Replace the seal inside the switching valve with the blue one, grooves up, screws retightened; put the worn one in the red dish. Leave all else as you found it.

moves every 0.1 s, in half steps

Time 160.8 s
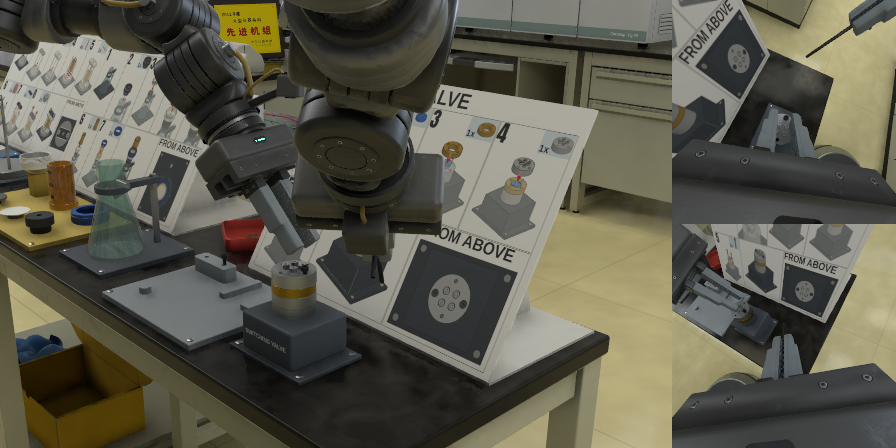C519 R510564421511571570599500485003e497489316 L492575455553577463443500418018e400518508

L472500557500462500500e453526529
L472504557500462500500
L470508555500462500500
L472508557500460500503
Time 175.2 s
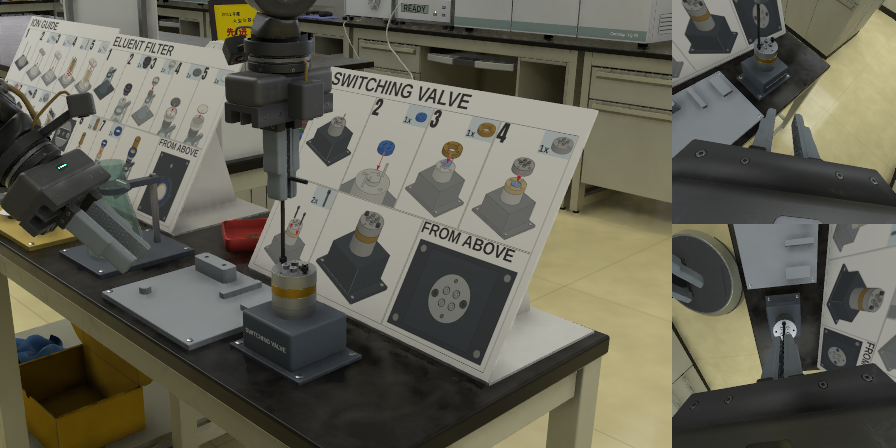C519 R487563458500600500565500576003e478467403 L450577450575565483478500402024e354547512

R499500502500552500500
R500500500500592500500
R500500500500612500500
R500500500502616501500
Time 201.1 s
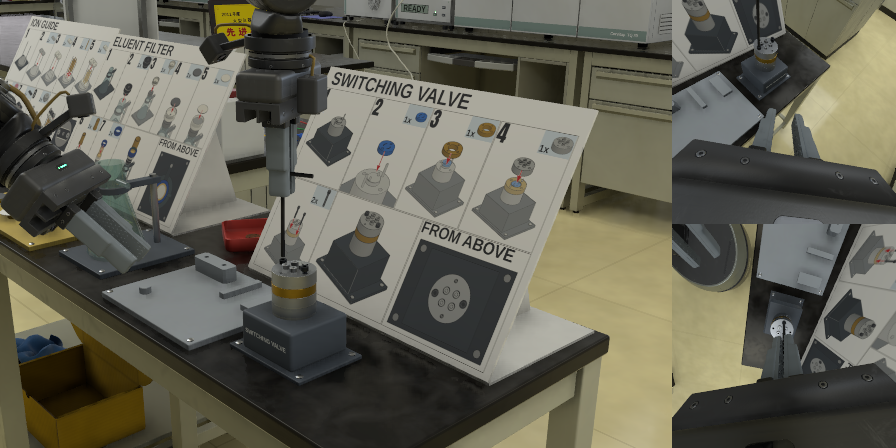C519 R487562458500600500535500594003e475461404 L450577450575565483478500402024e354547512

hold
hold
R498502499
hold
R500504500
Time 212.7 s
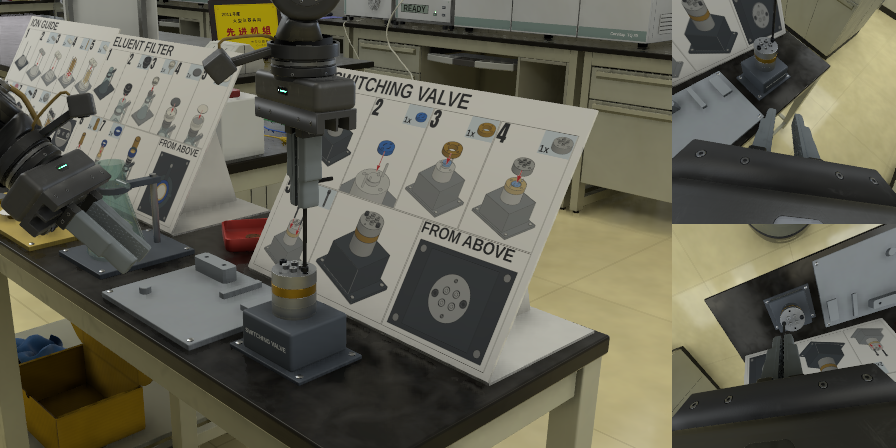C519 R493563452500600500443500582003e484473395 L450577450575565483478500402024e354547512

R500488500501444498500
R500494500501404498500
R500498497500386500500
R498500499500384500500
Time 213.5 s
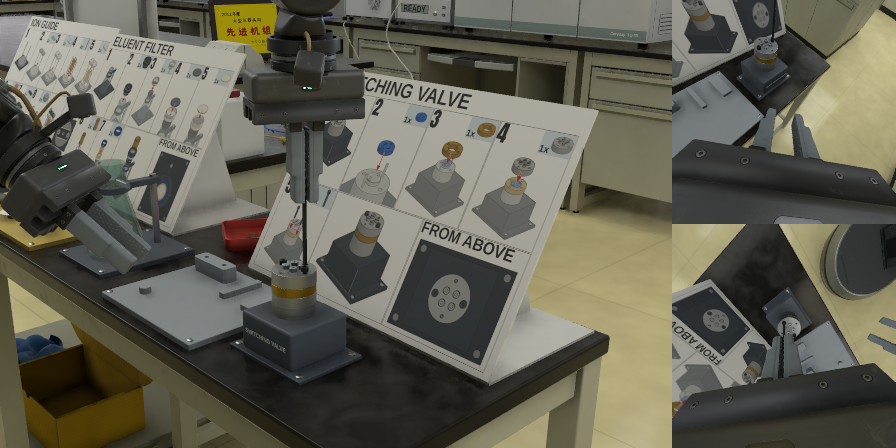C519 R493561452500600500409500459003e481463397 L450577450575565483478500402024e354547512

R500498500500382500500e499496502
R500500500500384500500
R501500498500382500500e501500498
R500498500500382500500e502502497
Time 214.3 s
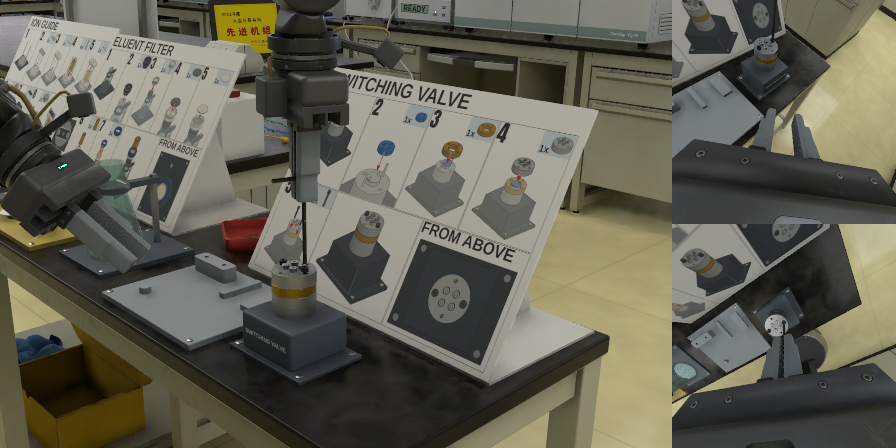C519 R493561452500600500549500413003e481462398 L450577450575565483478500402024e354547512

R498500499502380501500e502502497
R498500499502382501500e504502495
R501500498500382500500e499500502
R501498498501384498500e499496502
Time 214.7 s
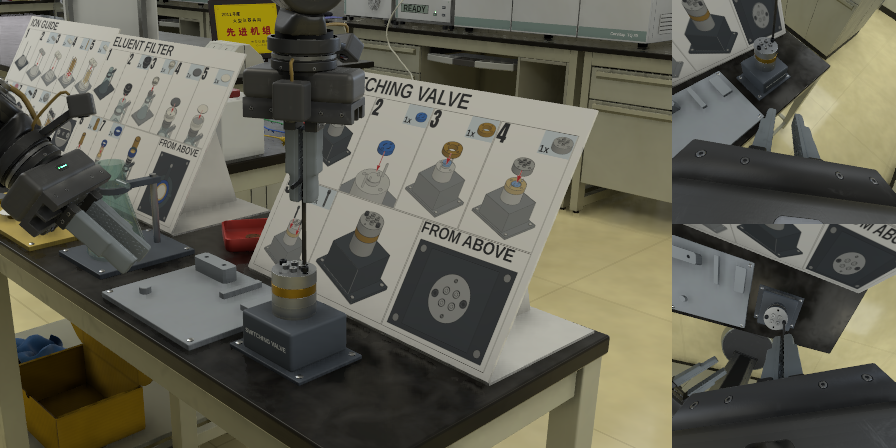C519 R493561452500600500598500479003e481462397 L450577450575565483478500402024e354547512

R500500500500384500500e501502498
R500500500500382500500
R500500500500382500500e500500500
R500498500500384500500e504504495
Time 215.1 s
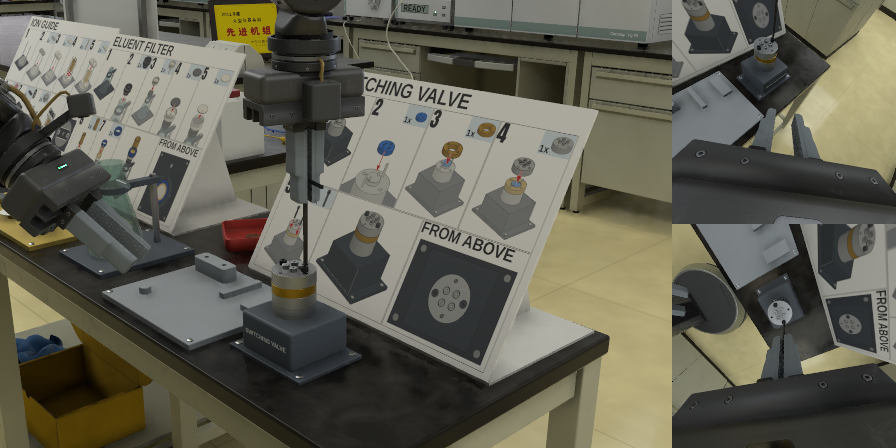C519 R493561452500600500581500558003e481462398 L450577450575565483478500402024e354547512

R498500499500396500500
R500500497500416500500
R500500500500450500500
R500498500500482500500
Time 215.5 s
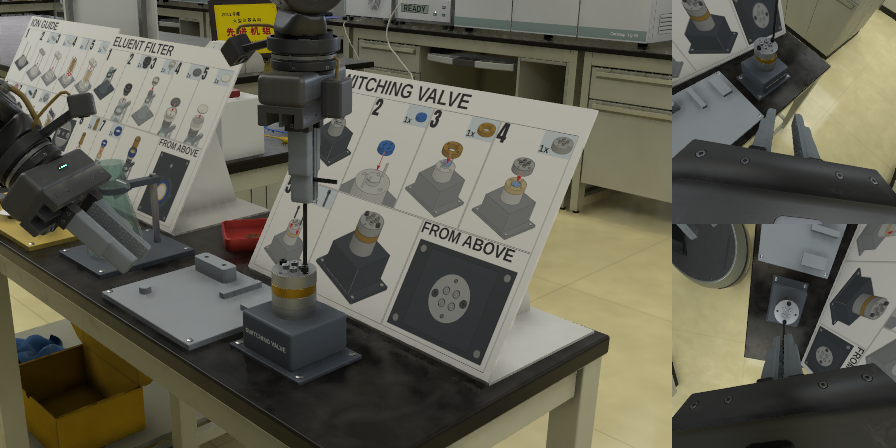C519 R493561452500600500535500594003e480460398 L450577450575565483478500402024e354547512

R499500502
hold
R500500500
R500500500
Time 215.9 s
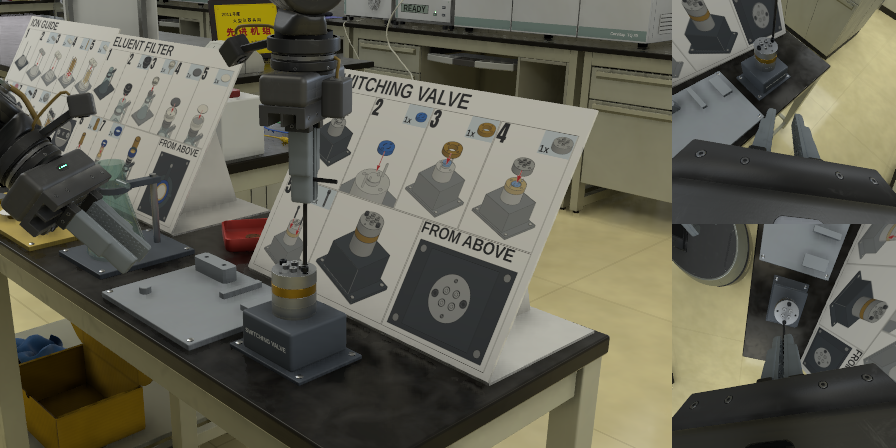C519 R493561452500600500534500594003e480461398 L450577450575565483478500402024e354547512

R500502500
R500504500
R500504500
R500504500
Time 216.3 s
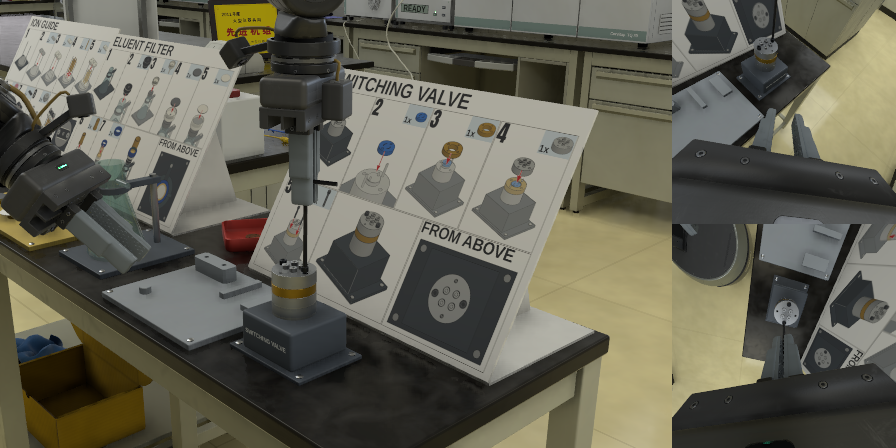C519 R493562452500600500534500594003e480461398 L450577450575565483478500402024e354547512

R500506500
R500506500
hold
hold
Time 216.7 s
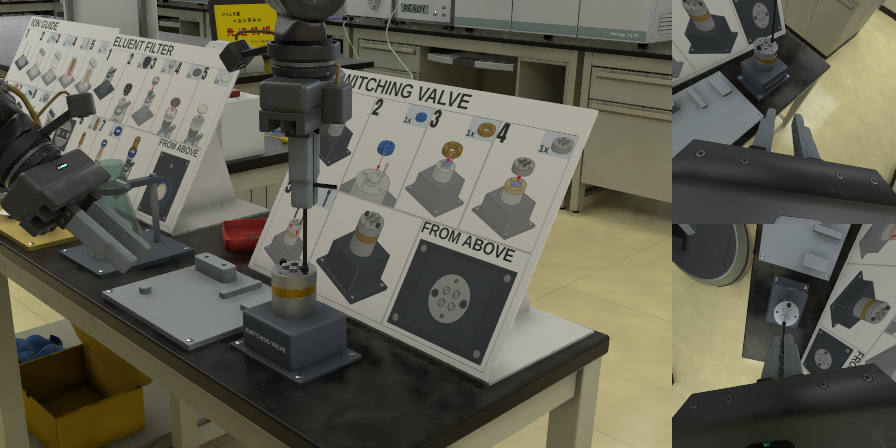C519 R493563452500600500534500594003e480462399 L450577450575565483478500402024e354547512

R500502500500540500500
R500502500500582500500
R500502500500608500500
R500500500500614500500
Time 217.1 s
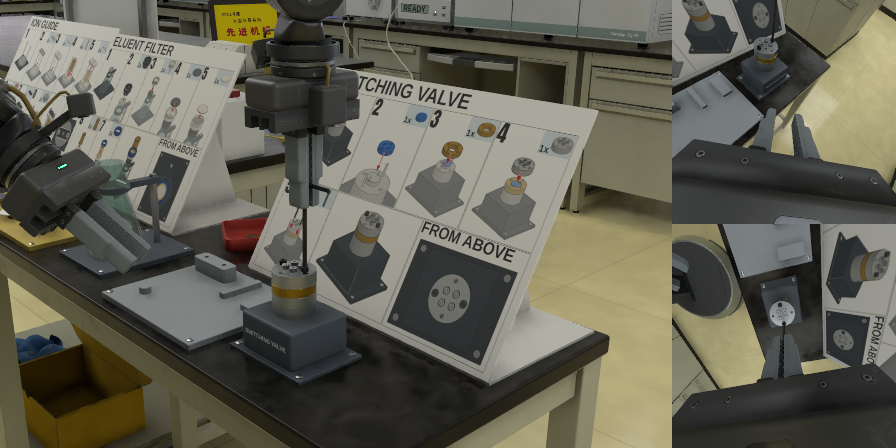C519 R493563452500600499579500561003e481465398 L450577450575565483478500402024e354547512

R500500500500620500500
R500500500503618500500
R500500500501620498500
R500500500500618500500e509522494
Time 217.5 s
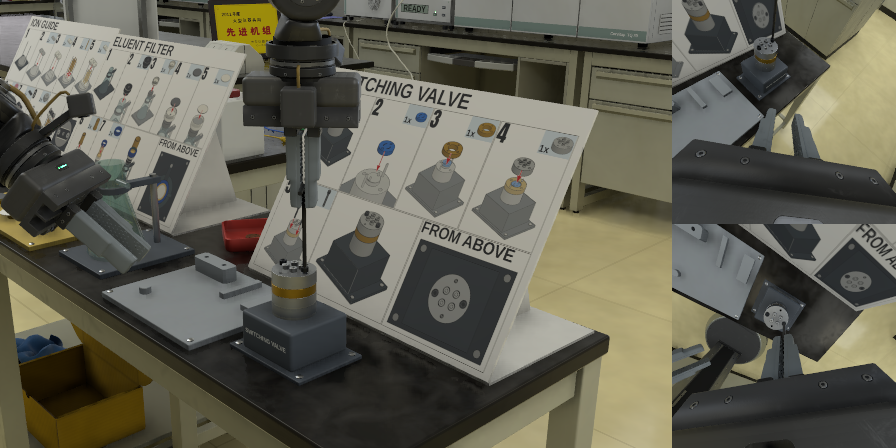C519 R493563452500600500598500482003e483471396 L450577450575565483478500402024e354547512

R500500500502616501500e502514494
R500500500500618500500e502504497 Le502498501
R500500500500618500500e500496500
R500500500500616500500
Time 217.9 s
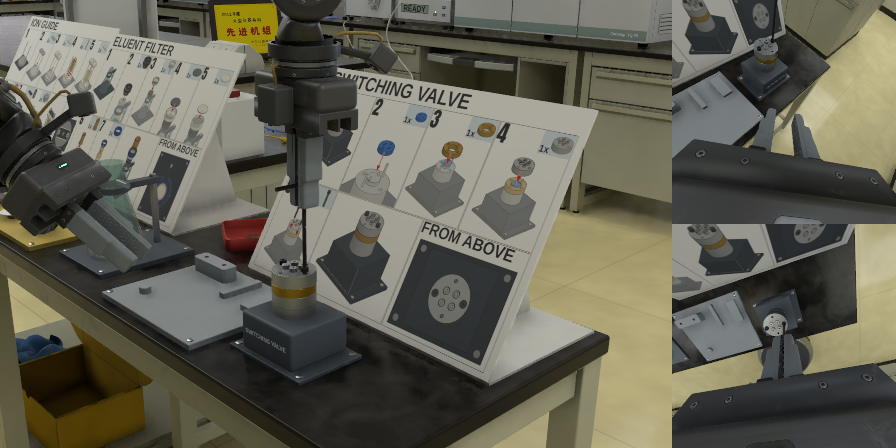C519 R493563452499600500552500415003e484472395 L450577450575565483478500402024e354547512

R500500500500618500500e501500498
R500500500500618500500e497496500
R500500500500618500500e496494502
R500500500498616499500e499502502
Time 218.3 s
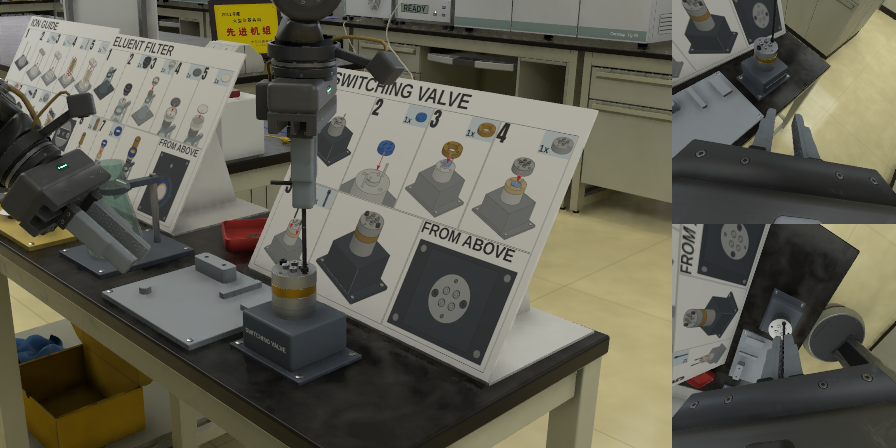C519 R493563452500600500473500404003e484472395 L450577450575565483478500402024e354547512

R500500500498618499500e498502503
R500500500500620500500e497502500
R500500500500620500500e497500500
R500500500500618500500e500502500
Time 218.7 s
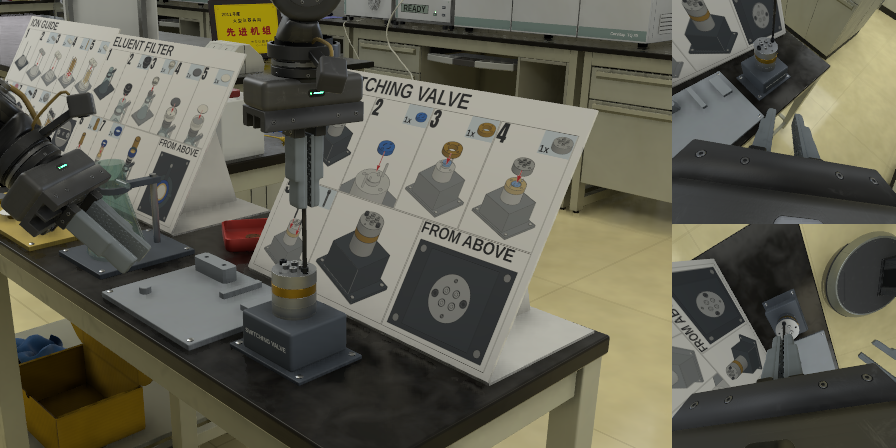C519 R493563452500600500410500456003e484472395 L450577450575565483478500402024e354547512

R500500500500618500500e504500498
R500500500500618500500e500498500
R500500500500616500500e500500500
R500500500500618500500e504502498
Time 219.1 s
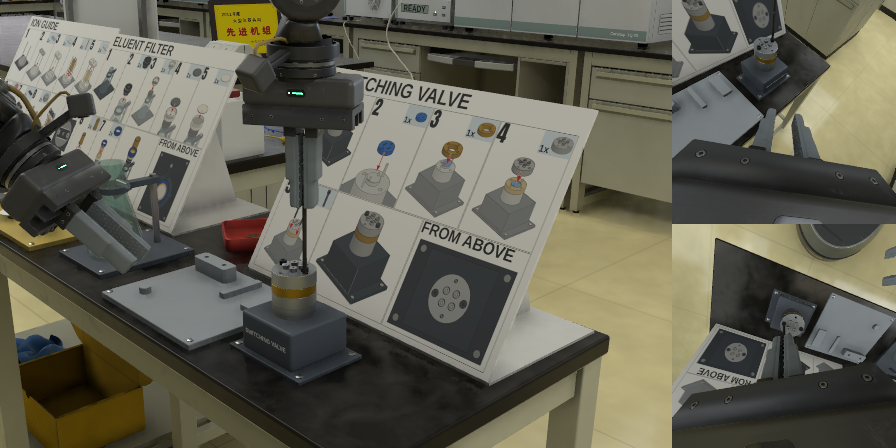C519 R493563452500600500407500537003e483472396 L450577450575565483478500402024e354547512

R500500500500620500500e500500500
R500498500500608500500
R500494500500562500500
R500490500502504501500
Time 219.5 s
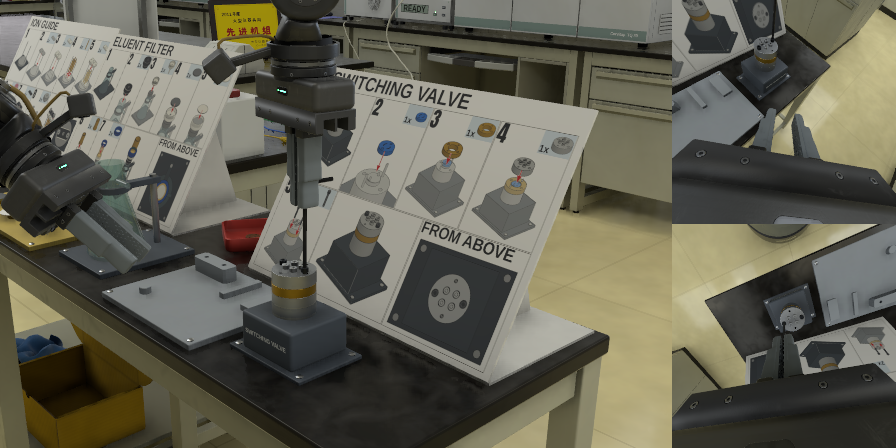C519 R493563452500600500443500582003e484474395 L450577450575565483478500402024e354547512

R500490500502446501500
R500492500501406498500e495468504
R498498499500386500500e492470507
R498498499500382500500
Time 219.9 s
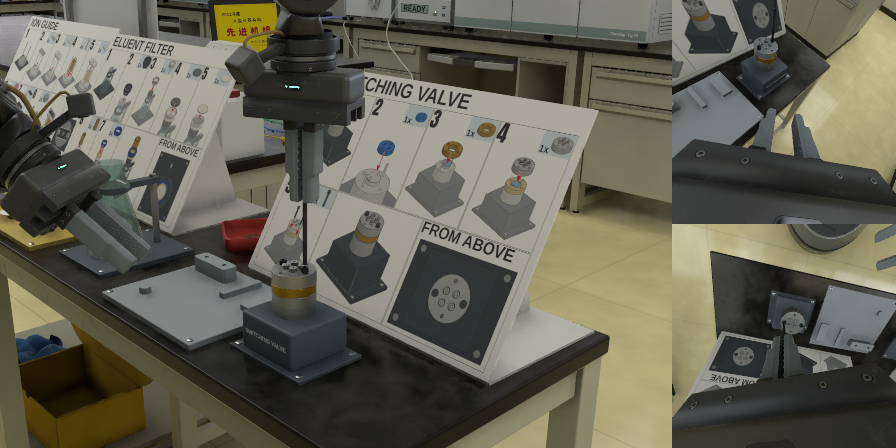C519 R493561452500600500405500530003e483469396 L450577450575565483478500402024e354547512

R500500500500382500500
R500500500500382500500
R500500500500382500500
R498500499500384500500
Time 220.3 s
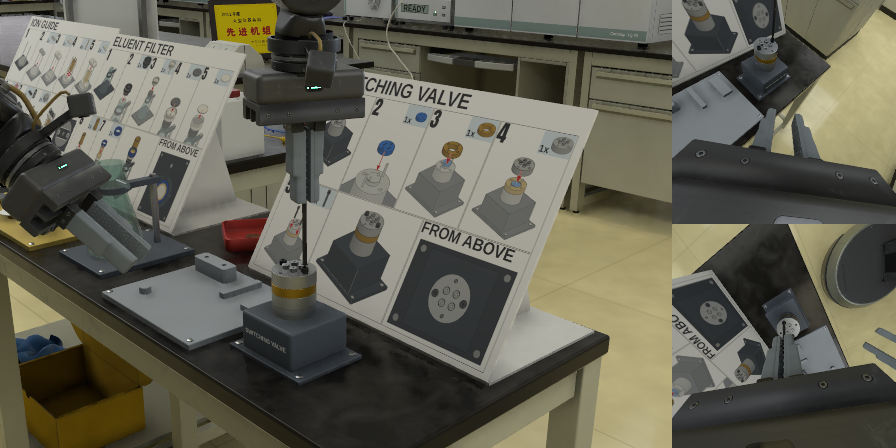C519 R493562452500600500414500449003e481464397 L450577450575565483478500402024e355547512

R500498500500384500500e496490505
R500498500500384500500
R500500500500382500500e502500497
R500502497500382500500e504506495
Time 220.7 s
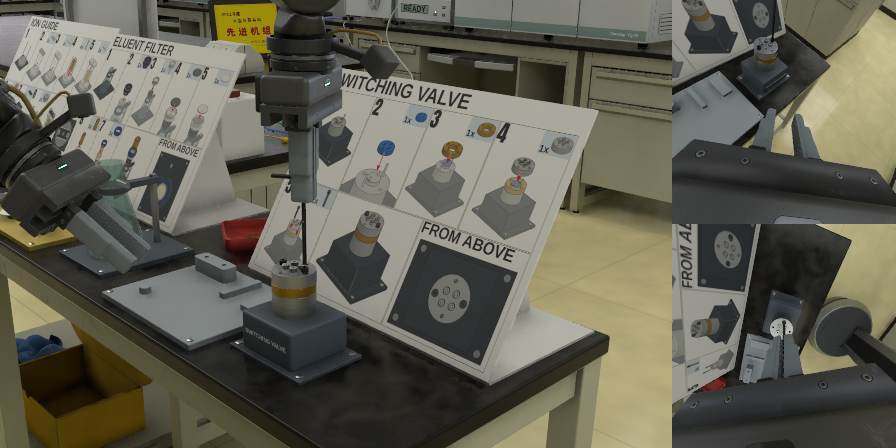C519 R493561452500600500480500402003e481462398 L450577450575565483478500402024e354547512

R501500498500384500500
R500500500500382500500e499498502
R499498502502382501500e502500497
R498500499502382501500e505502494
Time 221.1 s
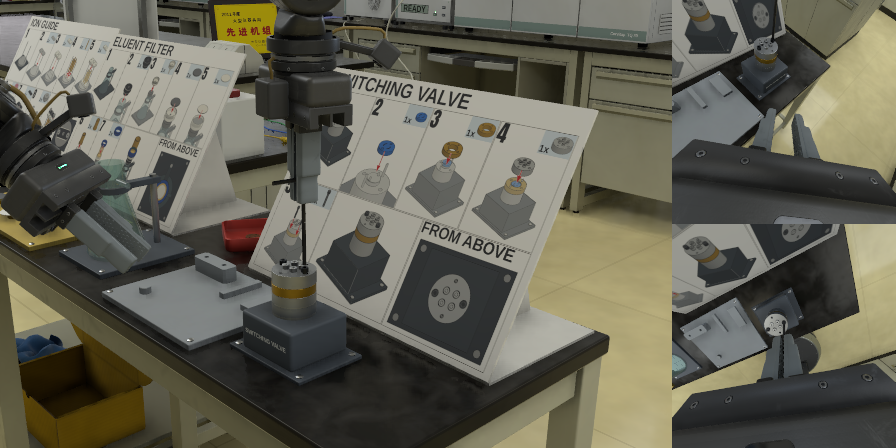C519 R493561452500600500558500419003e481463398 L450577450575565483478500402024e354547512

R501500498500382500500e500500500
R501500498500380500500e499498502
R500500500500382500500e500500500
R499500502500382500500e502504497
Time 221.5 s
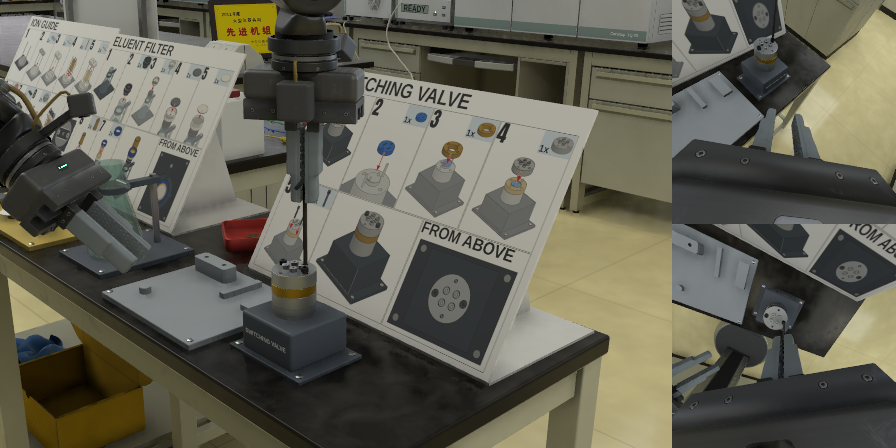C519 R493561452500600500599500489003e481462398 L450577450575565483478500402024e354547512

R498500499500382500500e501502498
R500498500500382500500e499498502
R500498500500382500500e501500498
R500500500500386500500
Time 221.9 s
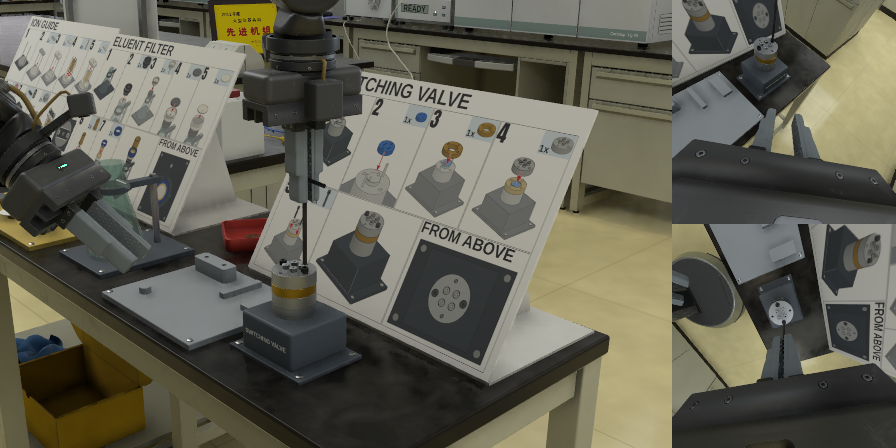C519 R493561452500600500575500566003e481463398 L450577450575565483478500402024e354547512

R500502500500398500500e501502498
R500500500500414500500
R498500499500450500500
R500498500500480500500
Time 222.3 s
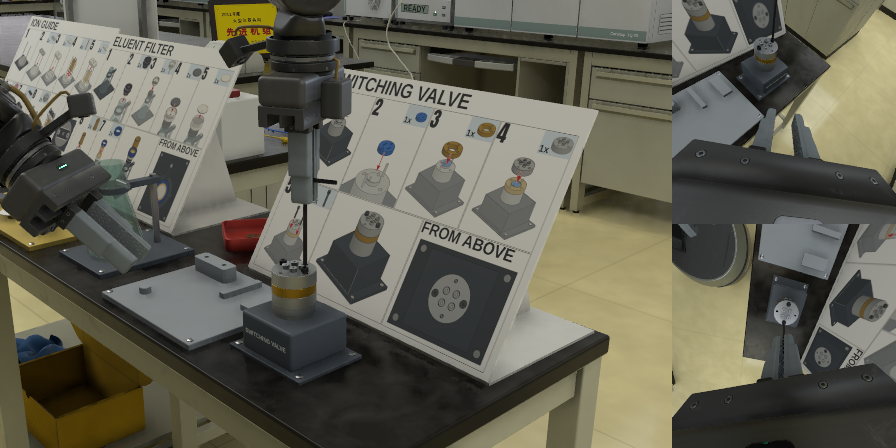C519 R493562452500600500534500594003e481462398 L450577450575565483478500402024e354547512

hold
hold
hold
R500502500
hold
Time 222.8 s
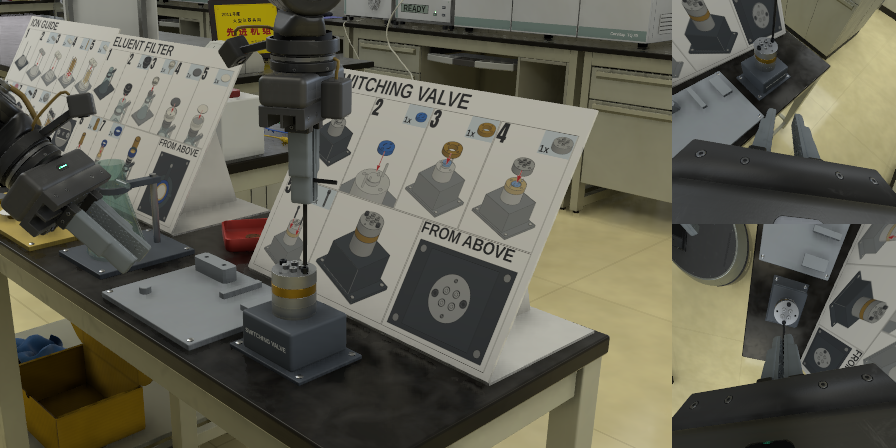C519 R493562452500600500534500594003e481462398 L450577450575565483478500402024e354547512

R500504500
R500504500
R500506500
R500506500
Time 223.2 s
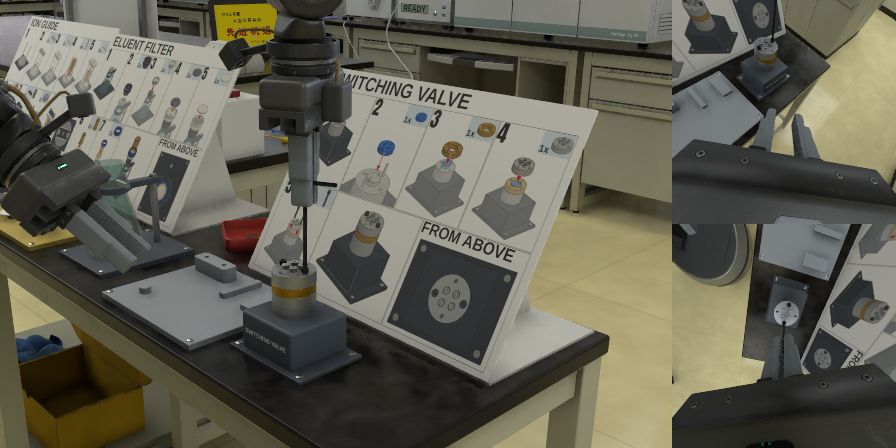C519 R493562452500600500534500594003e481462398 L450577450575565483478500402024e354547512

hold
hold
hold
R500500500500540500500
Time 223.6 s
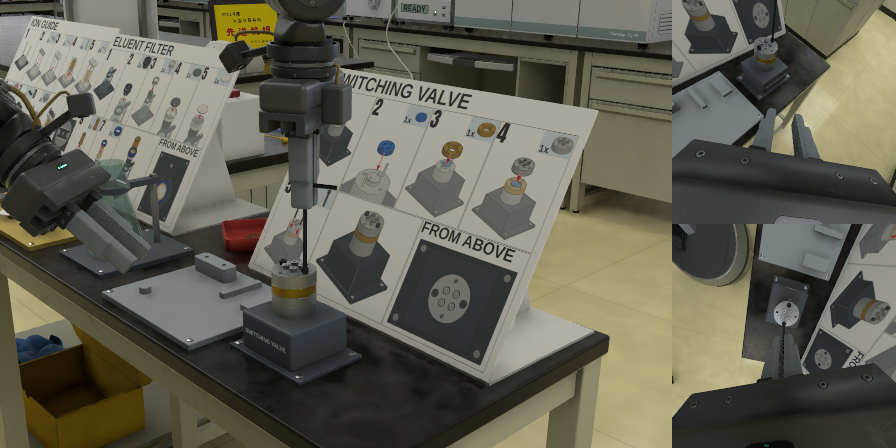C519 R493563452500600500536500593003e481463398 L450577450575565483478500402024e354547512

R500500500500582500500
R500502500500610500500
R500502500502614501500
R500502500503618500500
